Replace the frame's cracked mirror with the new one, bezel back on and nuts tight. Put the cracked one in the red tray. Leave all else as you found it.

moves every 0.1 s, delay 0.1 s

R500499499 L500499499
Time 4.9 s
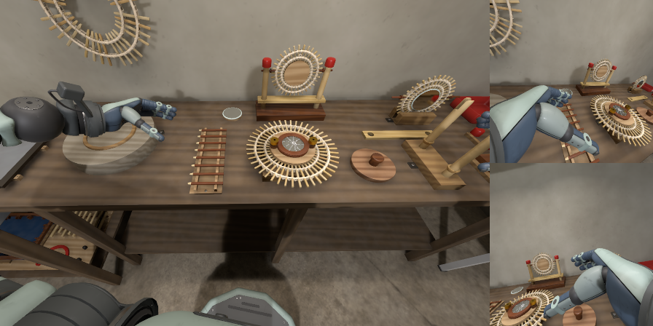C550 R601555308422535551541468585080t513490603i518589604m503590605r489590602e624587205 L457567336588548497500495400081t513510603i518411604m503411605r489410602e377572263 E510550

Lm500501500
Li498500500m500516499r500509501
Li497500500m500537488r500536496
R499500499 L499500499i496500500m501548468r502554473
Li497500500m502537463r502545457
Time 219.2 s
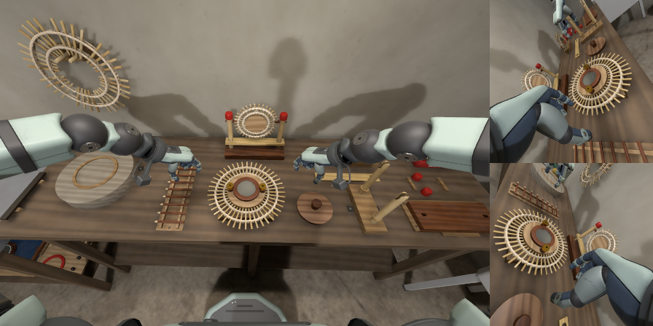C550 R546615335500600500430500571035t513507604i512572605m506536562r491534555e601530270 L458615336500600500414500449035t513493605i513428605m505464562r491466556e394542275 E500550

hold
hold
hold
hold
hold
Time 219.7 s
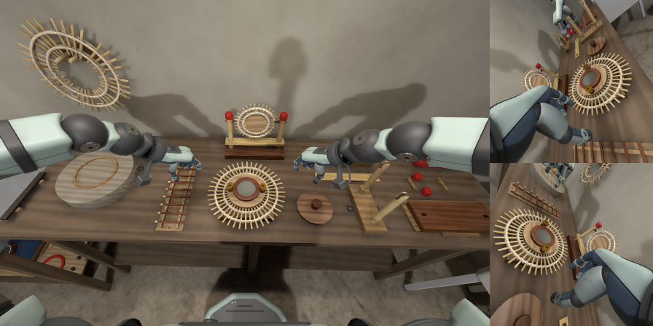C550 R546615335500600500430500571035t513507604i512572605m506536562r491534555e601530270 L458615336500600500414500449035t513493605i513428605m505464562r491466556e394542275 E500550

done
